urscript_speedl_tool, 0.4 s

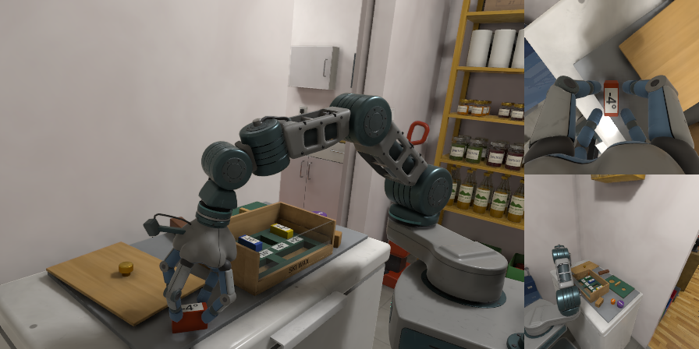R -102 405 613, -20 98 -6, 45 15 88, 55, tips 0 -37 158, 38 0 157, 0 37 157, -38 0 157. Base. Camera 465, 2 25 97, 100 -6 0

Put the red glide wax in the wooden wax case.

speedl(in_tool([-0.003, 0.000, 0.011, 0.00, 0.00, 0.00]), a=5)
rq_move(193)
set_thumb([0.000, 0.009, 0.001])
set_index([-0.006, 0.000, 0.000])
set_middle([0.000, -0.011, 0.000])
set_ring([0.011, 0.000, 0.000])
set_base([0.000, 0.000, 0.000])
